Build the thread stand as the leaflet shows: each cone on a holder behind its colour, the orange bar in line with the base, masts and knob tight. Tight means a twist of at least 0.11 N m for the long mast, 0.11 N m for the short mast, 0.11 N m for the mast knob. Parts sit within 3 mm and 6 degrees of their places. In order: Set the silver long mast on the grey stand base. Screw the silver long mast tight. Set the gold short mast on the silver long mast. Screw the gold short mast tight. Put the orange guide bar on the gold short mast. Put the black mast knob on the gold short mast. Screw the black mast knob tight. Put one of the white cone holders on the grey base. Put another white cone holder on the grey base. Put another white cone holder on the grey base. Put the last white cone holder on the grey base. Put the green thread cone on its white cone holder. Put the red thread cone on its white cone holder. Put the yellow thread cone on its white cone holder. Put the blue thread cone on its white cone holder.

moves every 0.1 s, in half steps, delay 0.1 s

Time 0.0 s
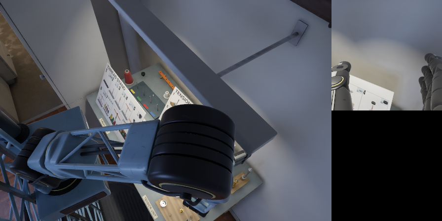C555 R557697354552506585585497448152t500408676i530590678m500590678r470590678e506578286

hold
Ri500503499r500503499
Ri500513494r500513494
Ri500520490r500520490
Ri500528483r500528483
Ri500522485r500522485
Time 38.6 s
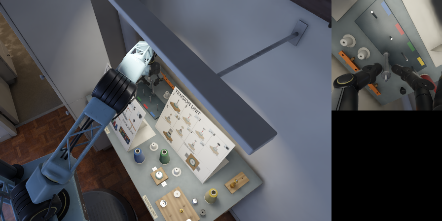C555 R471756474500600500401500487019t500478675i530623659m500520678r470624657e455646368

R501502498500444500500
R500500500502474501500t500501501i500502498m500499501
Rt500504501m500496501
R500500500500502500500
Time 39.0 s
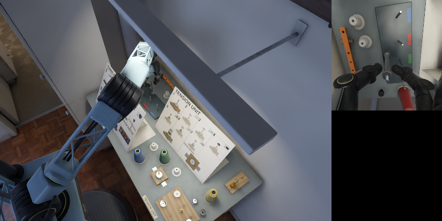C555 R471757474500600500412500453018t500478676i530622659m500520678r470624657e457648366

R501500498500506500500t500505500m500494500
R500498500500514500500t500504499i500502498m500495498r500500501
R501498498500546500500t500508497i500499500m500488495r500496504
R500498500500576500500t500506497i500494505m500491496r500493506
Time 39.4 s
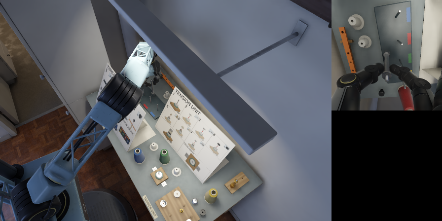C555 R471757474500600500408500461009t500483676i530621660m500515678r470625657e456647367

R500498500500590500500t500506498i500492506r500493506e475484511
R500498500500594500500t500507497i500494505m500490496r500492506
R500498500500594500500t500508497i500495503r500492506
R498498499500592500500i500498501r500492506
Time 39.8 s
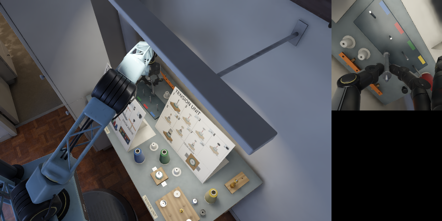C555 R471757474500600500402500518007t500483676i530611668m500514677r470617663e452644369

R498498499500592500500i500498501r500492505
R498498499500592500500t500507497i500494503m500491497r500492505
R497496500500592500500i500494504r500492505
R497498500500594500500i500494504r500492504
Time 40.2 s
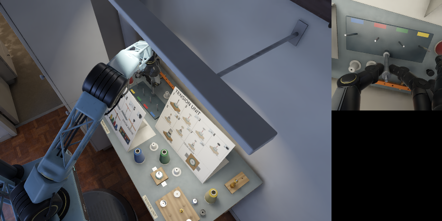C555 R472757474500600500435500576006t500483676i530607670m500513677r470607670e445640372

R497498500500594500500i500494503m500492497
R497496500500592500500i500498501m500493497r500496502
R496498502500592500500r500495502e473490513
R496498502500592500500t500507497i500498500
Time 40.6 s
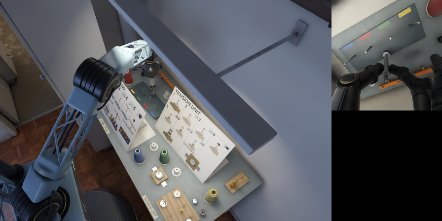C555 R472757474500600500498500600007t500483676i530600675m500513677r470599674e438638375

R496496502500592500500i500498500m500494498
R495496504500592500500
R495496504500594500500i500496502
R496498505501596498500
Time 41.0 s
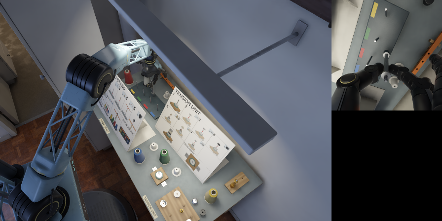C555 R472757474500600499568501573007t500482676i530599674m500513678r470595676e431636379

R498498503501596498500
R498498503501596498500
R499498502502596501500
R499498502502596501500
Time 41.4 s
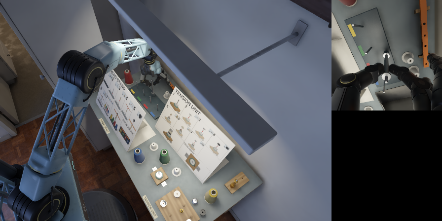C555 R471757474500600500598500519007t500483676i530595676m500514678r470595676e425635382

R500498500500596500500t500506498
R500500500498598499500m500492496
R498500499500598500500
R498498499500596500500
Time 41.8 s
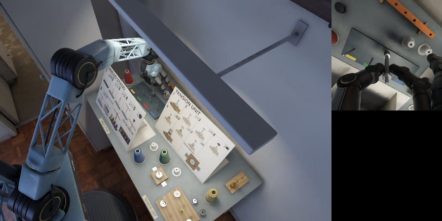C555 R471757474500600500582500442007t500484675i530595677m500515678r470595676e416635387

R498498499500596500500m500490496
R498498499500596500500t500506498m500488495
R498498499500596500500
R497498500500594500500
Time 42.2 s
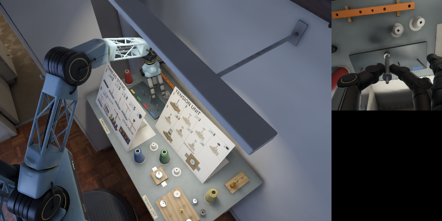C555 R472757474499600500533500406007t500485675i530595677m500515678r470595676e411636390

R496498502498578499500
R496498502498548499500
R496498502500520500500
hold
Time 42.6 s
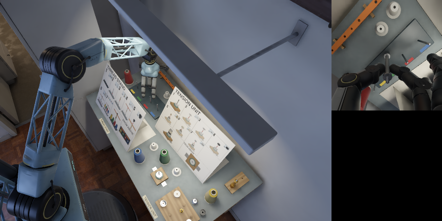C555 R472757474500600500478500402007t500485675i530595677m500515678r470595676e406638393

R496498502500500500500t500505498m500489496
R496498502
hold
R500500500500500500500
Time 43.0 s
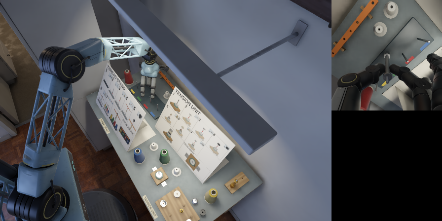C555 R472757474500600500475500403007t500485675i530595677m500515678r470595676e406638393

hold
hold
hold
R500500500500500500500
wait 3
R497498500t500503499m500491497
R496498502t500501500m500497499
R496498502502496501500t500499500m500501500
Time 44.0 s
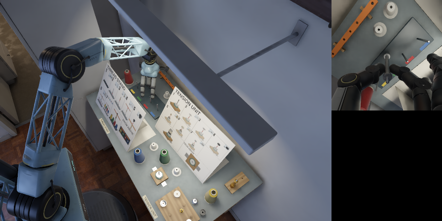C555 R472757474500600499474499403007t500485675i530595677m500515678r470595676e406638393

R496498502502488501500
R497498500500470500500t500499500
R498500499500448500500t500499500m500500499
R500500500500426500500t500497500m500502500
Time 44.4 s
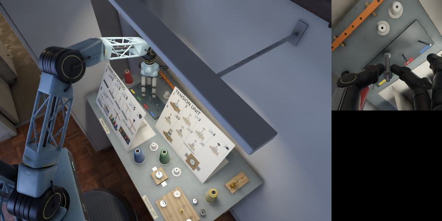C555 R471757474500600500496500400011t500484675i530595677m500518679r470595676e407637392

R501500498500414500500t500496500m500503500
R500500500500408500500m500503500
R501500498500408500500i500506497m500501500r500505497
R503498500500408500500t500498500i500517491r500516491
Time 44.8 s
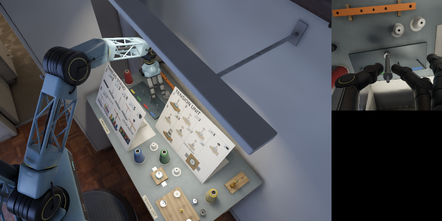C555 R471757474500600500558500418017t500480675i530595676m500520678r470596676e413636388

R500498500500406500500t500498500i500520488r500517491
R500500500500406500500i500519487r500521487
R500500500499406502500i500514490r500515489
R500500500499404502500i500510492r500511491
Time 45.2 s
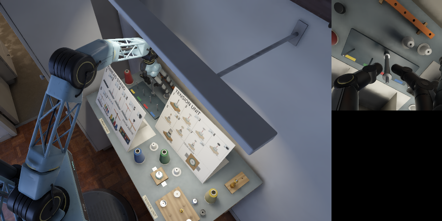C555 R471757474501600500594499466018t500478675i530616664m500520678r470616664e418635386

R501500498500404500500i500506495
R500500497500406500500
R498500499500408500500r500502499
R500500500499408502500i500501499
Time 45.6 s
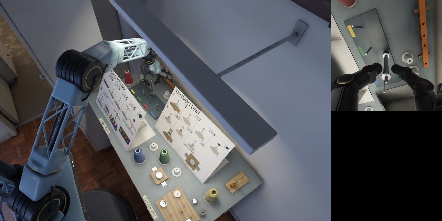C555 R471757474501600500590499543019t500478675i530624658m500520678r470624657e426635381

R500500500499408502500
R500500500502408501500
R500500500502408501500
R500498500500408500500
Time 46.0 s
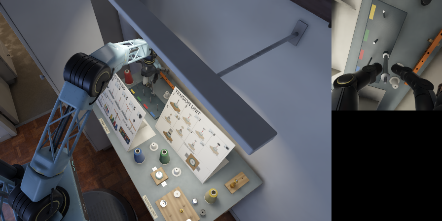C555 R471757474500600500543500590019t500478675i530624657m500520678r470625657e433636378

R500500500500406500500
R498500499500406500500
R501500498499408502500
R500500500499408502500
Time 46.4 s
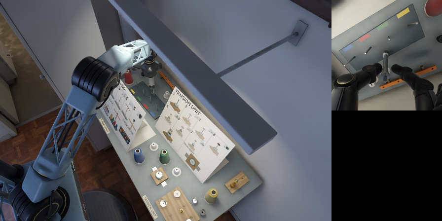C555 R471757474500600500483500599019t500478675i530624657m500520678r470625657e438637375

R500502500500408500500
R498500499500408500500
R498500499500408500500e535516483
R501500498500408500500
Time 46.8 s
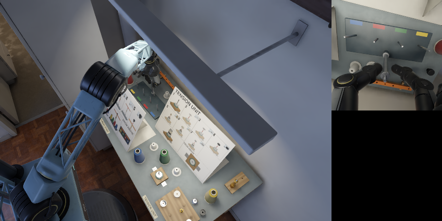C555 R471757474500600500419500559019t500478675i530624657m500520678r470625657e446641371

R501500498500408500500
R500498500500406500500
R500502500500406500500
R501502498500408500500
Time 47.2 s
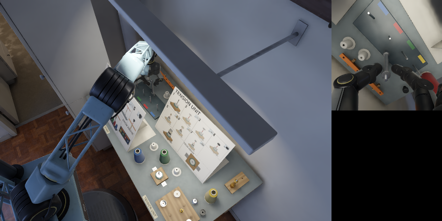C555 R471757474500600500400500503019t500478675i530624657m500520678r470625657e451644369

R500500500500418500500
R500500500500446500500
R499500502500476500500t500502501m500497500
R498498499t500504501m500494500
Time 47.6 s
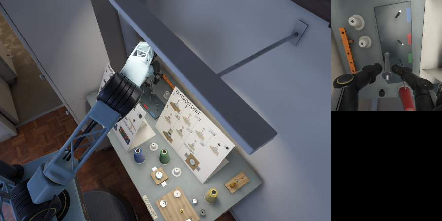C555 R471757474500600500411500454019t500478675i530624657m500520678r470625657e456647367

R498498499500502500500t500504500
R500500500500506500500t500501499m500498499
R500500500500516500500t500506498i500498502m500492497r500498502
R500500500500548500500t500509497i500493506m500487495r500493506
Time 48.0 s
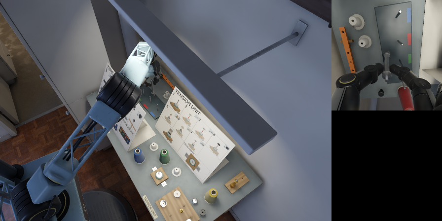C555 R471757474500600500410500456011t500481676i530624657m500515678r470625657e456647367

R500498500500578500500t500512496i500493506m500483493e481486509
R500498500500592500500i500492506m500483493r500492507
R501498498500594500500t500510496i500492506m500486494r500492506
R500498497500594500500t500509497i500492506m500487495r500492506
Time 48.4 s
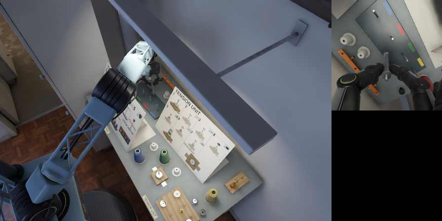C555 R471757474500600500401500511006t500484675i530616664m500513677r470617664e453644369

R500498497500594500500t500508497i500492505m500489495r500492506
R498498499500592500500i500492505m500490496r500492505
R498498499500592500500t500507497i500492505r500495503
R498498499500592500500i500492505m500491496r500498501
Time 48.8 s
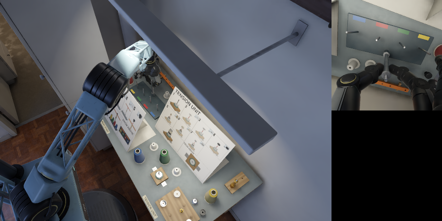C555 R472757474500600500430500571006t500483676i530607670m500513677r470607671e446641372

R496498499500592500500i500492505m500491497r500497502
R496498499500592500500t500507498i500494503m500492497r500496502
R496498499500594500500r500497502
R494498501500594500500
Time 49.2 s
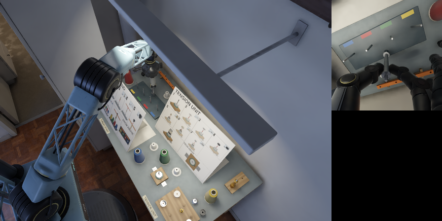C555 R472757474500600500500500600007t500483676i530597675m500513677r470602673e438637376

R496498502500592500500t500506497i500498501m500493497r500498501
R496498502500592500500t500506498i500498501r500499500
R495498504500592500500m500494498r500500499
R495498504501594498500t500506498i500499500r500499500e471494513
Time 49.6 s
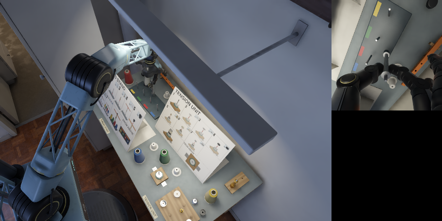C555 R472757474500600499556500583007t500482676i530596676m500513677r470601674e433636378

R495498504501596498500r500497501
R496498505502596501500m500495498r500495502
R496498505502596501500t500506498i500502499
R499498502500596500500t500505498i500503499m500495498r500499500
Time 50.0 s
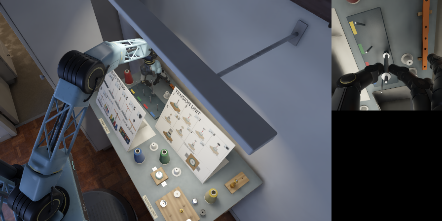C555 R471757474500600500598500518008t500483676i530595676m500513678r470597675e425635382

R499498502500596500500i500504498r500502499
R500500500500598500500i500504498r500504498
R500500497500598500500i500504498
R497500498500596500500
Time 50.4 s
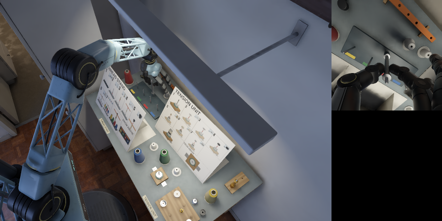C555 R471757474499600500590501456007t500484675i530599674m500514678r470599674e420635385

R498500499500596500500i500501500m500492497
R498500499498596499500i500499500r500499500
R497498500498596499500i500497501r500498501
R497498500500596500500
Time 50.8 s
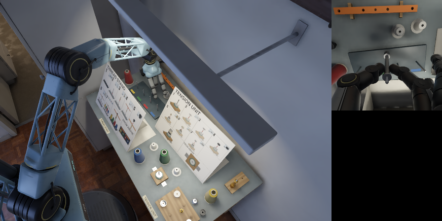C555 R472757474500600500540500408007t500484675i530600674m500514678r470600673e413636389

R496500499500594500500i500498501r500498501
R496500499500576500500r500498501
R496500502500544500500r500499501
R496498502500518500500
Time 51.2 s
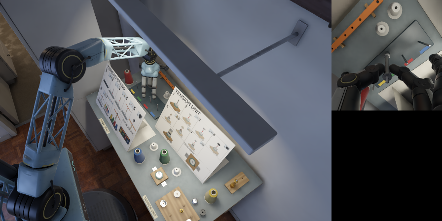C555 R472757474500600500480500402007t500484675i530598675m500515678r470598675e406638393

Rm500492497
Ri500501500
hold
Rr500501499
R500500500500500500500
hold
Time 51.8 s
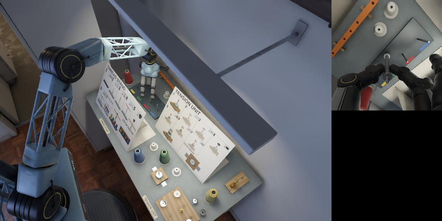C555 R472757474500600500475500403007t500484675i530599675m500515678r470598675e405638393

hold
hold
R500500500500500500500
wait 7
R497500500t500502499m500493497
R495498504t500501500m500497499
R495498504500498500500t500499500m500501500
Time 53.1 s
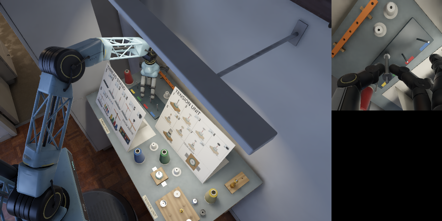C555 R472757474500600500475500403007t500484675i530599675m500515678r470599674e405638393

R495500504502490501500
R497500500502470501500t500499500
R501500498500448500500t500498500m500500499
R500500500500426500500t500497500m500502499
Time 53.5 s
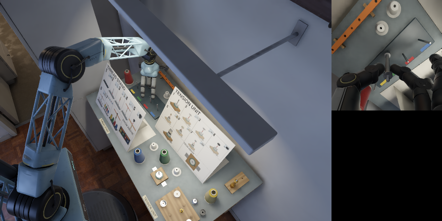C555 R471757474500600500489500401011t500483675i530599675m500517679r470599674e407637392

R500500500500412500500t500496500m500504500
R501498498500406500500t500497500m500503500
R501498498500404500500i500505497r500505498
R500500500500404500500i500515491r500514492
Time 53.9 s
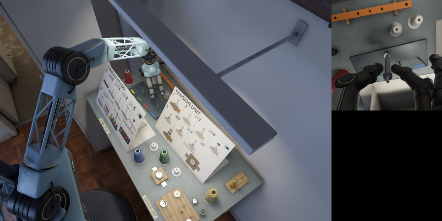C555 R471757474500600500551500414018t500480675i530599675m500520678r470599674e413636388

R500500500500406500500t500499500i500516490r500519488
R500500500500406500500t500499500i500516489m500499500r500516489
R500500500500406500500i500512490r500512491
R500500500499404502500i500509493r500508494
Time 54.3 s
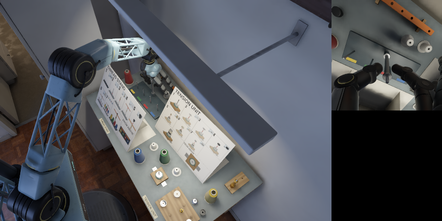C555 R471757474501600500592499460019t500479675i530615665m500521678r470616664e418635386

R500500500499404502500t500499500i500506495r500505496
R501500498500406500500
R500500497500406500500i500501499
R498500499500406500500r500503497
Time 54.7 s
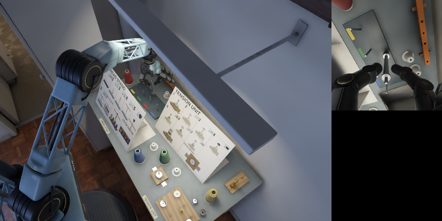C555 R471757474501600500596500529019t500478676i530624658m500520678r470623659e425635382

R500500500499406502500
R500500500499406502500
R500498500500406500500
R500500500502406501500
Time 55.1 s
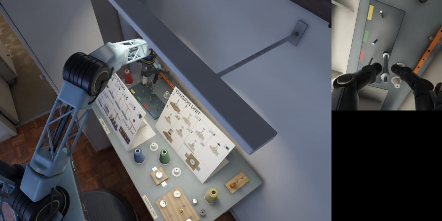C555 R471757474500600500547500588019t500478676i530624657m500520678r470622659e433636378

R500500500499406502500
R501500498499406502500
R500500500500404500500
R498500499500404500500
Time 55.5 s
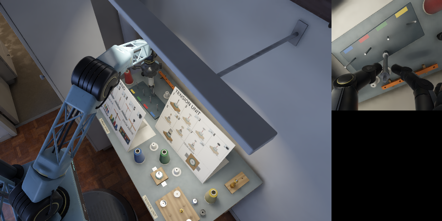C555 R471757474500600500479500598019t500478676i530624657m500520678r470622659e440638374

R500500500500406500500
R500500500500406500500
R501500498500406500500e539518481
R500500497500406500500
